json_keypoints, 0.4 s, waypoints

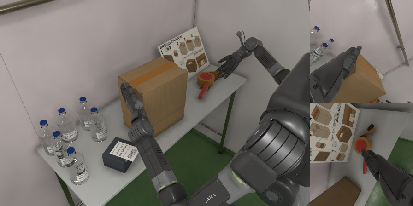R 503 -464 958, 57 76 -31, 21 -50 -84, 29, tips 56 104 74, 27 143 97, 4 153 102, -18 145 97, -40 122 85. L 541 73 1084, 17 -98 0, -98 -17 0, 29, tips 56 -104 75, 27 -143 97, 4 -154 102, -18 -145 98, -40 -123 85. Base. Camera -33 673 1705, 51 -58 -64, -76 -65 -2
{"right": {"points": [434.1, -555.0, 995.1, 497.5, -451.5, 978.4, 508.0, -476.5, 937.0], "thumb": [55.6, 103.7, 74.2], "index": [27.1, 143.2, 96.9], "middle": [4.0, 153.1, 102.5], "ring": [-17.7, 144.9, 97.5], "little": [-39.8, 122.5, 85.3]}, "left": {"points": [520.4, 190.9, 1083.4, 516.8, 68.4, 1083.5, 565.5, 77.0, 1083.6], "thumb": [55.6, -103.9, 74.6], "index": [26.5, -143.1, 96.6], "middle": [4.3, -153.5, 101.9], "ring": [-18.1, -144.7, 97.7], "little": [-40.2, -123.2, 84.7]}, "base": [0.0, 0.0, 0.000]}

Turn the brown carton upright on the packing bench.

{"right": {"points": [412.6, -539.6, 965.9, 453.3, -424.0, 966.1, 488.1, -446.8, 939.5], "thumb": [55.1, 104.2, 73.9], "middle": [4.0, 153.2, 102.4], "ring": [-18.0, 144.7, 97.1], "little": [-39.5, 122.1, 85.8]}, "left": {"points": [521.7, 188.7, 1099.0, 517.0, 66.3, 1098.9, 565.7, 74.4, 1099.0], "thumb": [55.7, -104.1, 74.7], "index": [26.4, -143.1, 96.8], "middle": [4.4, -153.2, 102.5], "ring": [-17.8, -144.2, 98.3], "little": [-40.3, -123.8, 84.1]}, "base": [-0.1, 0.0, -0.001]}
